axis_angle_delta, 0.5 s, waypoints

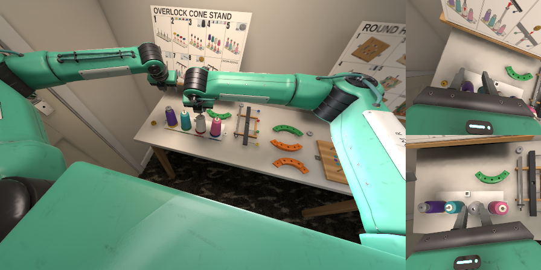R 549 152 171, 45 9 -89, 17 -98 -1, 28. L 618 323 188, 46 8 -89, 18 -98 1, 42. Base. Camera 126 22 587, 56 16 -81, 27 -96 0

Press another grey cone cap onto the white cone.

right position: 0.0 -0.1 -0.5; gripper: 0.0
left position: 0.0 0.0 0.0
base: 0.0 0.0 0.0
